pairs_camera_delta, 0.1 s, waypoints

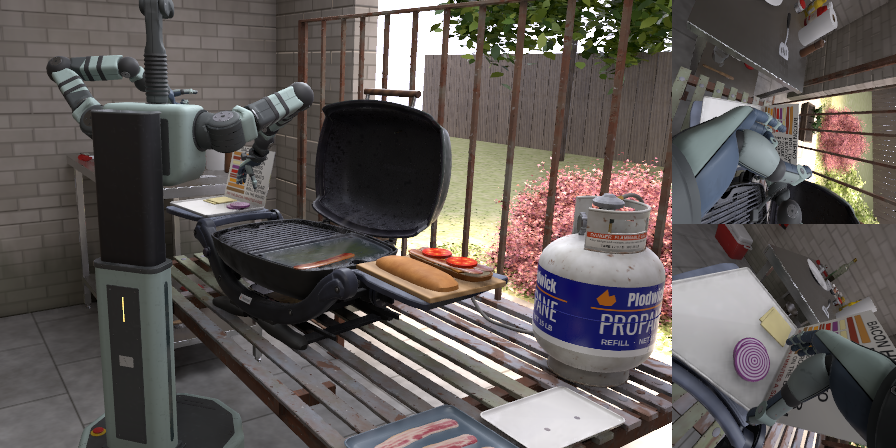R -330 -145 2344, -3 97 25, -63 -21 75, 81, tips 13 -16 100, 18 95 101, 3 96 102, -11 96 99. L -514 -446 2273, 90 -10 42, 29 -60 -74, 39, tips 12 -4 104, 13 -74 105, 6 -37 62, -8 -34 55. Base. Camera 772, 2 -97 -24

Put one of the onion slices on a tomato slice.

R: position x=+1 y=+0 z=+0 rotation rx=+0.1 ry=+0.1 rz=+0.3 thumb thumb_x=+0 thumb_y=+0 thumb_z=+0 index index_x=+0 index_y=+0 index_z=+0 middle middle_x=+0 middle_y=+0 middle_z=+0 ring ring_x=+0 ring_y=+0 ring_z=+0 | L: position x=+1 y=+0 z=-1 rotation rx=+0.1 ry=-0.1 rz=+0.1 thumb thumb_x=+0 thumb_y=+1 thumb_z=-1 index index_x=+0 index_y=+0 index_z=+0 middle middle_x=+0 middle_y=+0 middle_z=-1 ring ring_x=+0 ring_y=+0 ring_z=+0 | base forward=+7 left=+22 turn_left=+1.3
